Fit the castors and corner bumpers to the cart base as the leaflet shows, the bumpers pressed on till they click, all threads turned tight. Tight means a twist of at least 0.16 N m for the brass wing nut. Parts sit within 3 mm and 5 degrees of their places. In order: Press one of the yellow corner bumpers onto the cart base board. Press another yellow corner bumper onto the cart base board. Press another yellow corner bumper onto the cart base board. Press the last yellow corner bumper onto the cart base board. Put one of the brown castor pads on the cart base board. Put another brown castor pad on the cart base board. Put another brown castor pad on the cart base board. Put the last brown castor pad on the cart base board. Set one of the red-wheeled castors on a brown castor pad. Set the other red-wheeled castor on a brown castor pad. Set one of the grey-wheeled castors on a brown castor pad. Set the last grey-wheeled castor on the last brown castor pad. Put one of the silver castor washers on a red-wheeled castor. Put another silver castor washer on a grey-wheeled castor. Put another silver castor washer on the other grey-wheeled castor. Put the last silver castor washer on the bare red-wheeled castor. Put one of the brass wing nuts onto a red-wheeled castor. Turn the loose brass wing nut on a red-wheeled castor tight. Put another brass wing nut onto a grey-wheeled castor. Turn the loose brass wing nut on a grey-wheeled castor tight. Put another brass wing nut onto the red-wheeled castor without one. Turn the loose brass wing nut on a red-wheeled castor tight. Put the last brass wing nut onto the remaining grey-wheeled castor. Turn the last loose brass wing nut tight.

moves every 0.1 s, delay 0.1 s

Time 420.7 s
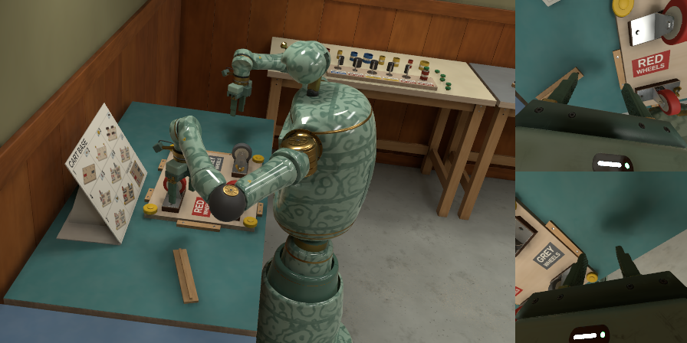C531 R505733757500600499549501587052e567690794 L468733594500600501554500584080e505693534

L501500485
L501500493
hold
hold
L500500500
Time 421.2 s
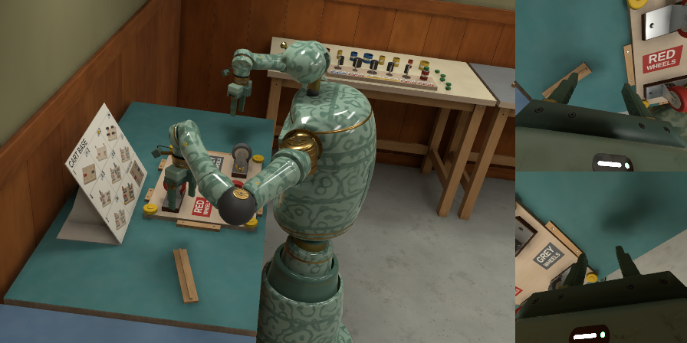C531 R504733757500600499549501587052e567690794 L468733590500600500553500585080e508693532

hold
hold
hold
hold
hold
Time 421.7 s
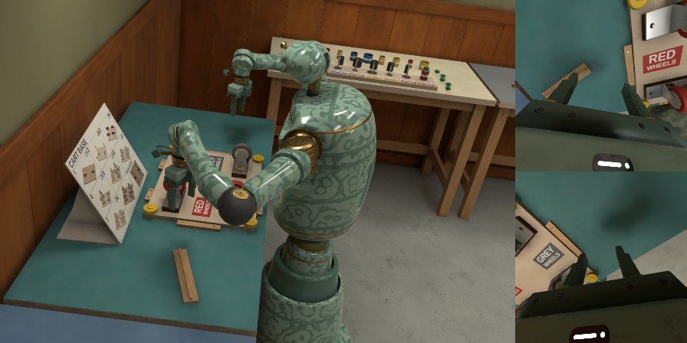C531 R504733757500600499549501587052e567690794 L468733590500600500553500585080e508693532

done
